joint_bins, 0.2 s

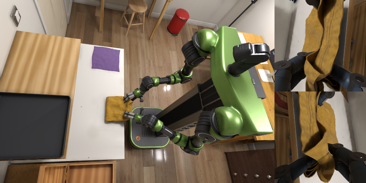R joints -17 -28 129 14 -82 1, 403 -73 863, 77 39 -50, 56 -3 83, 1, tips 0 -8 143, 12 10 146, -12 12 146. L joints -28 -26 127 9 -80 13, 404 37 862, 78 -37 -50, -55 -4 -83, 1, tips 0 7 143, 12 -10 146, -12 -13 146. Torso joints 616. Base. Camera 629 365 2041, -24 -40 -89, -97 3 25

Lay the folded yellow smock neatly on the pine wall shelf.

130 132 133 128 119 129 0 128 128 128 128 128 128 128 128 128 130 132 133 129 119 128 0 128 128 128 128 128 128 128 128 128 128 128 128 128
